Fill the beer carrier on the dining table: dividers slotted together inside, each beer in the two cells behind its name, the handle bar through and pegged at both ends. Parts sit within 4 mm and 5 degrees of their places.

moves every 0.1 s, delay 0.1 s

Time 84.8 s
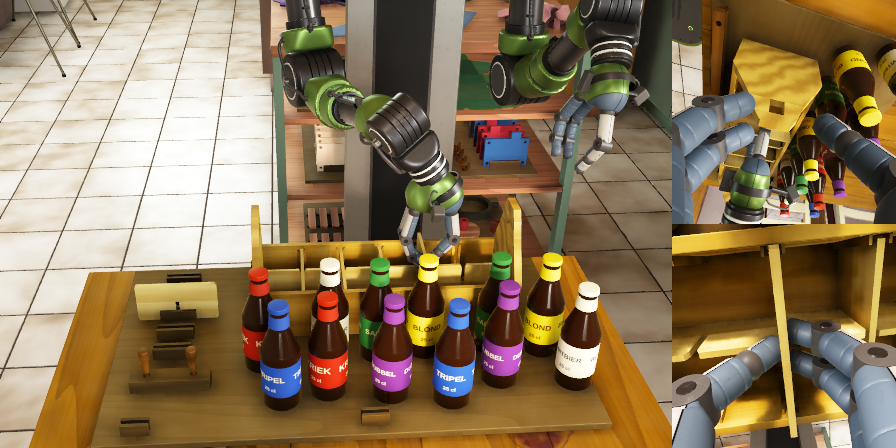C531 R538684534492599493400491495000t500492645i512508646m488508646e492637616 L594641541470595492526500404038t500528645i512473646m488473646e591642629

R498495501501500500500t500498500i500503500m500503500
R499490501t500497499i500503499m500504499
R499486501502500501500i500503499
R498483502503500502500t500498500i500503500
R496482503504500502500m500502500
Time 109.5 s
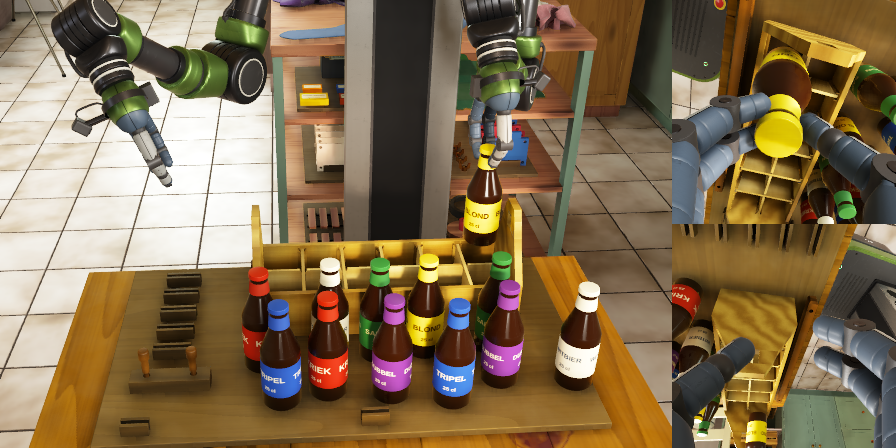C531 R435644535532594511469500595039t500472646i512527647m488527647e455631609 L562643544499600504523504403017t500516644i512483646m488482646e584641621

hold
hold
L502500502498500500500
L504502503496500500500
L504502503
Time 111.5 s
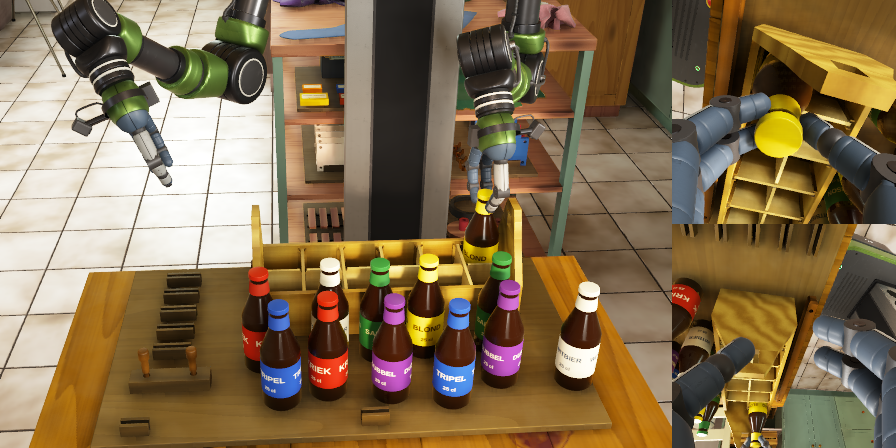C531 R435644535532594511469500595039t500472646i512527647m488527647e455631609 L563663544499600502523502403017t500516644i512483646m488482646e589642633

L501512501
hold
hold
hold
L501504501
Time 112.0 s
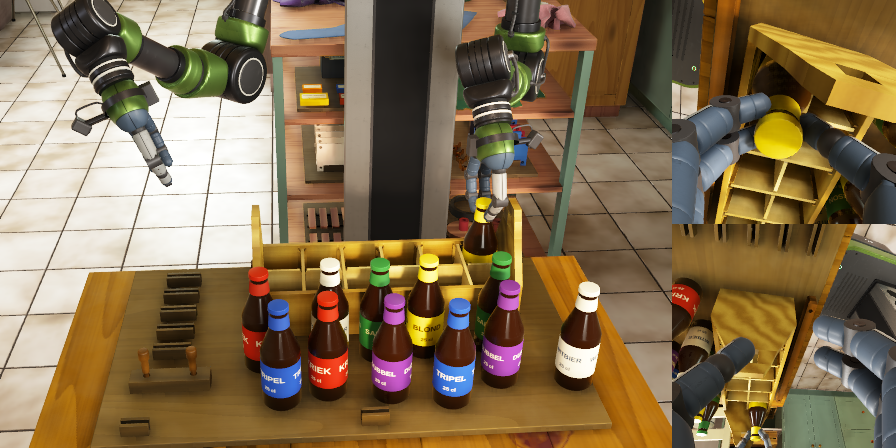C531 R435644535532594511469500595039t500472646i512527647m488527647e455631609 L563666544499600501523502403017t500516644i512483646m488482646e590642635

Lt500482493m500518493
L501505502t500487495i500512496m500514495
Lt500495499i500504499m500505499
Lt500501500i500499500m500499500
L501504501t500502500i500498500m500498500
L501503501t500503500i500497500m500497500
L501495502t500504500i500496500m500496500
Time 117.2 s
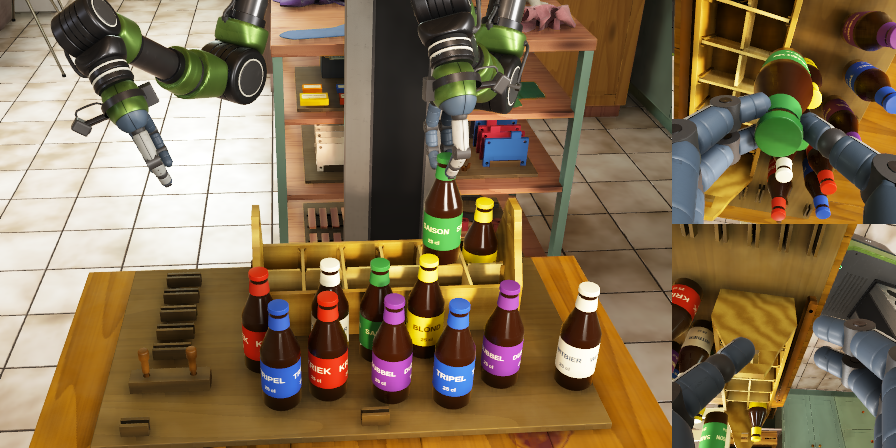C531 R435644535532594511469500595039t500472646i512527647m488527647e455631609 L539633519500600500523500403017t500517644i512483646m488482646e569631595

L445508529
L445508529501500501500
L445508529
L446508529
L448510528
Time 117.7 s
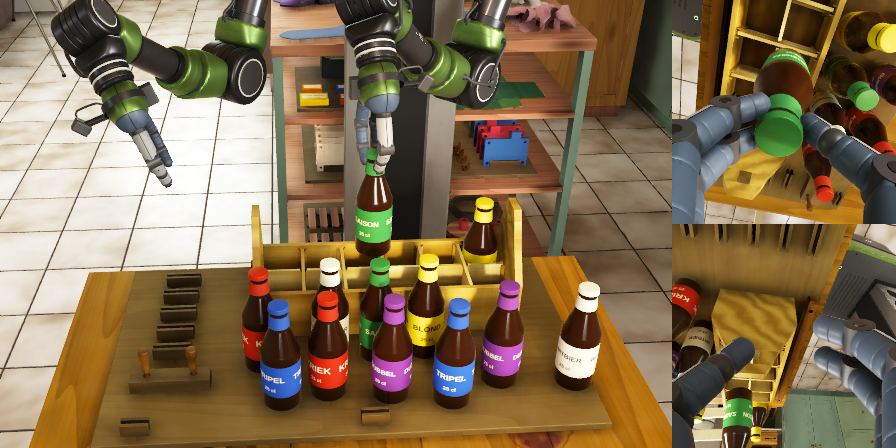C531 R435644535532594511469500595039t500472646i512527647m488527647e455631609 L514638531500600501524501403017t500517644i512483646m488482646e559630600

L453511526
L464512520
L476510514
L488507508
hold
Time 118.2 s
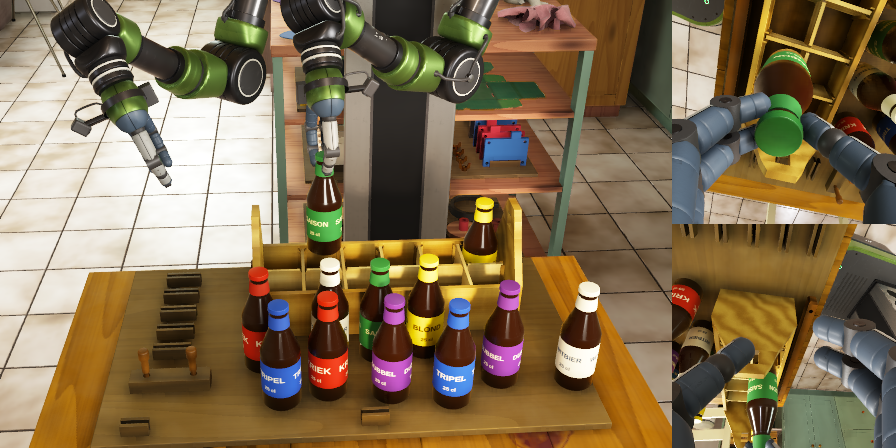C531 R435644535532594511469500595039t500472646i512527647m488527647e455631609 L497643540500600501524501403017t500517644i512483646m488482646e552629604

hold
hold
hold
L501501501501501500500
L501505501502501499500
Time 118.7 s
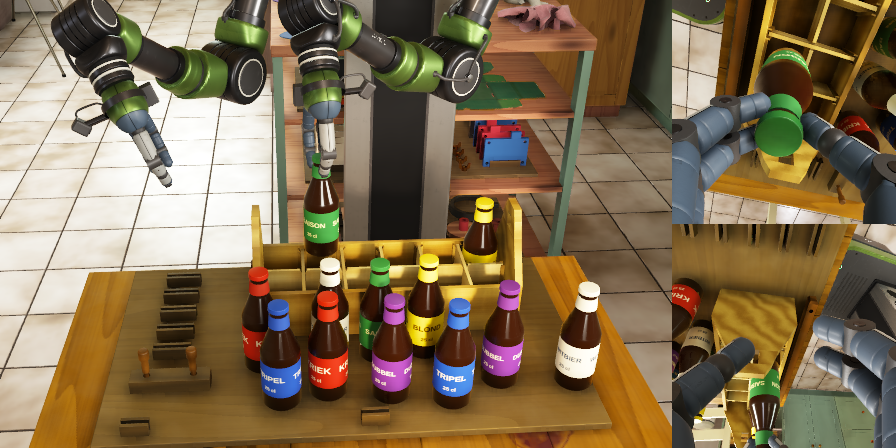C531 R435644535532594511469500595039t500472646i512527647m488527647e455631609 L496644540500600501523501403017t500517644i512483646m488482646e552629605

L502509501502500499500
L502513501t500481492
L502521501
L501529502
L501534502
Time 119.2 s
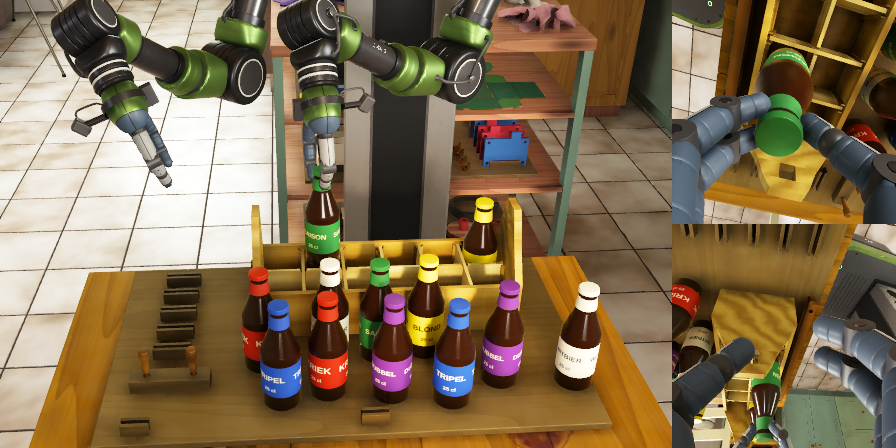C531 R435644535532594511469500595039t500472646i512527647m488527647e455631609 L496651540501600504523503403017t500517644i512483646m488482646e553629605

L501536502
L501531501
L501524501
L501516501
L501511501
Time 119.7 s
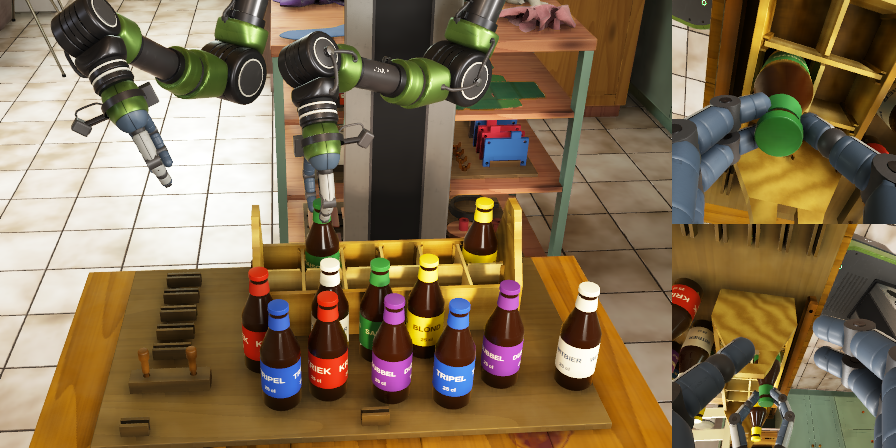C531 R435644535532594511469500595039t500472646i512527647m488527647e455631609 L496665541501600504523503403017t500517644i512483646m488482646e557632608

L501506501
hold
hold
hold
hold
Lt500491497i500509497m500508498
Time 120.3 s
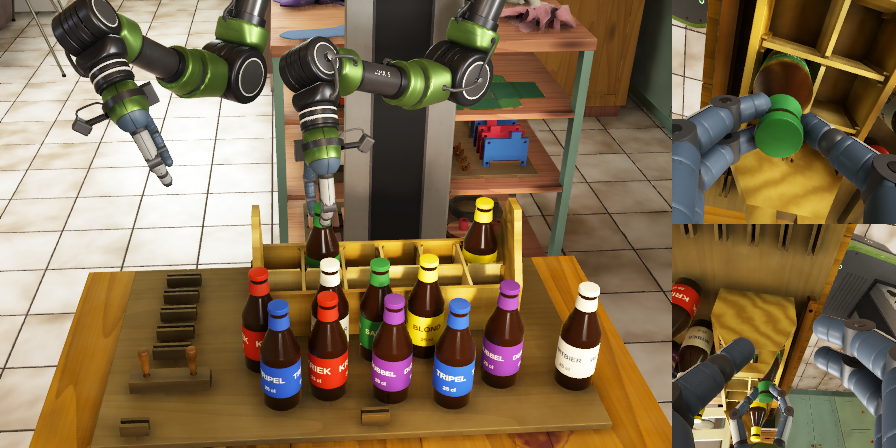C531 R435644535532594511469500595039t500472646i512527647m488527647e455631609 L496666540500600503523503403017t500517644i512483646m488483646e557632609

Lt500501500i500501500m500501500
Lt500502500i500499500m500499500
L502502501t500502500i500497500m500497500
L502495501t500503500i500496500m500496500
L502485501t500508500i500491500m500491500
L502472500i500491500
L505464499t500506501i500494500
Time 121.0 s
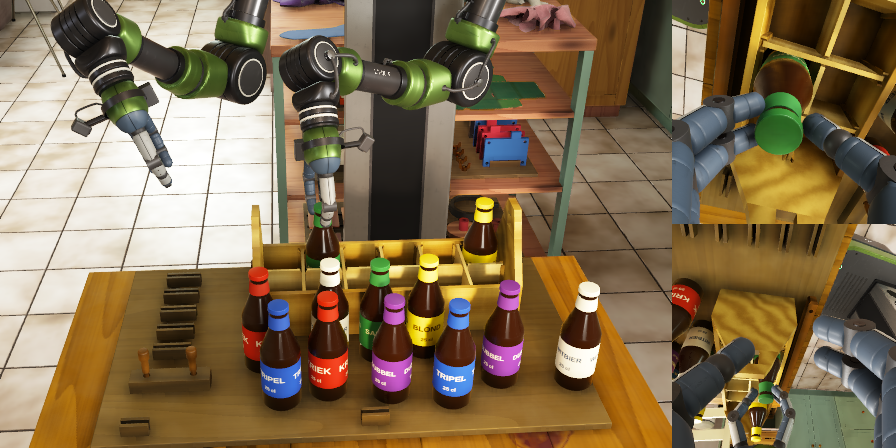C531 R435644535532594511469500595039t500472646i512527647m488527647e455631609 L496665540500600503523503403028t500522645i512478646m488478646e557632608

L513468492i500498500m500498501
L523478485
L534490475499500500500
L543497468
L548501464
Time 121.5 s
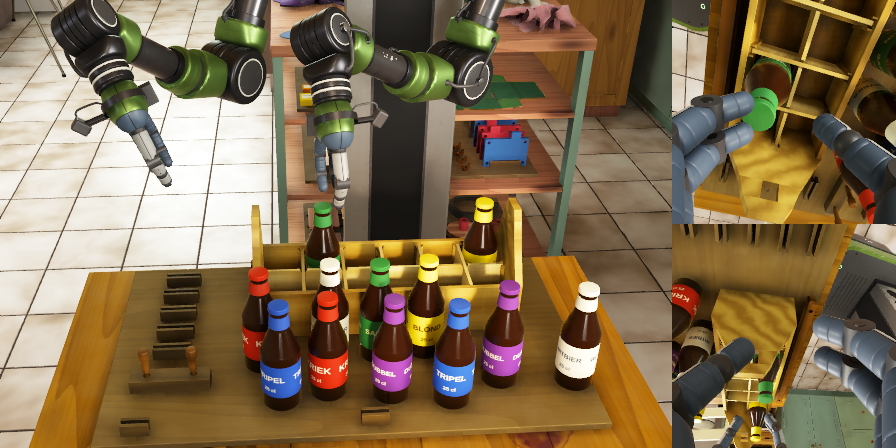C531 R435644535532594511469500595039t500472646i512527647m488527647e455631609 L503654535500600503523503403039t500528645i512472646m488472647e557631605

L550502463
L550502462499500500500
L550502462
L550503463
L549503463499500500500
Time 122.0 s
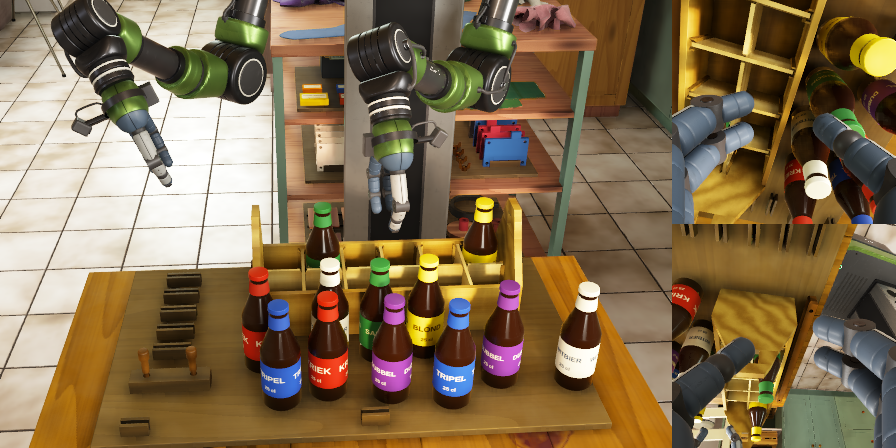C531 R435644535532594511469500595039t500472646i512527647m488527647e455631609 L524655519500600502523502403039t500528645i512472646m488472647e565632600

L549502463
L550502462498500500500
L550502462
L549502463
L547503465
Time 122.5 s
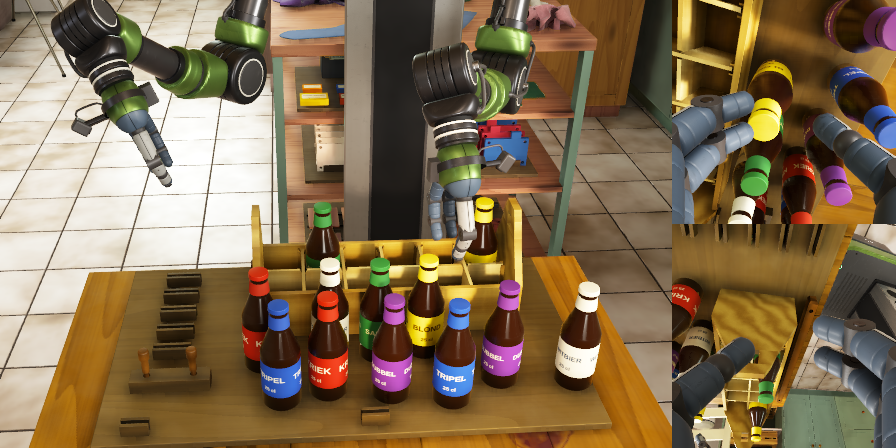C531 R435644535532594511469500595039t500472646i512527647m488527647e455631609 L545656502500600501523501403039t500528645i512472646m488472647e572630593

L543505468499500500500
L533508476
L522510485
L510508494
hold
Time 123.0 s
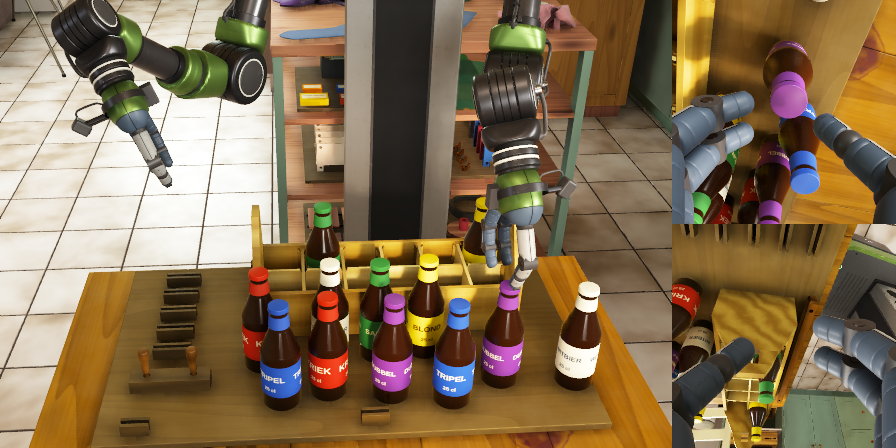C531 R435644535532594511469500595039t500472646i512527647m488527647e455631609 L562659488500600501523501403039t500528645i512472646m488472647e578628586

L501501501499500500500
hold
hold
L501513501t500496500i500504500m500505500
L501525501t500495500m500506500
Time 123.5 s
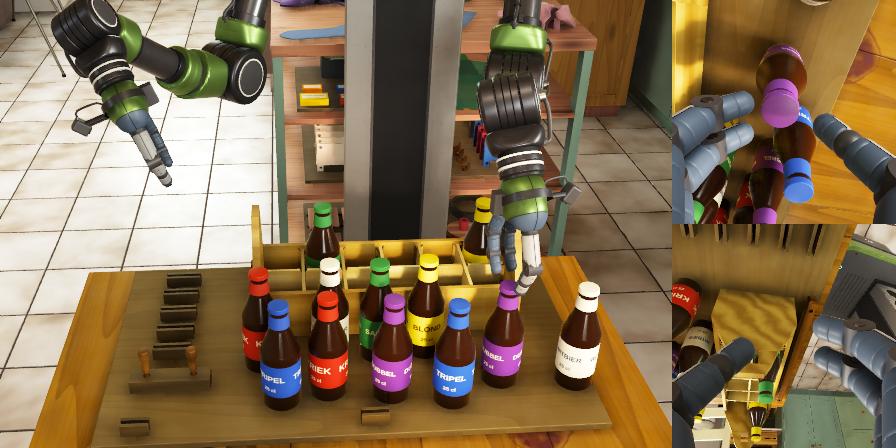C531 R435644535532594511469500595039t500472646i512527647m488527647e455631609 L563660488500600500523500403039t500528645i512472646m488472647e578628586

L501526502t500495500i500504500m500506500
L501515501t500495500i500504500m500506500
L501506501t500495500i500504500m500506500
Lt500495500i500504500m500506500
Lt500495500i500504500m500501499
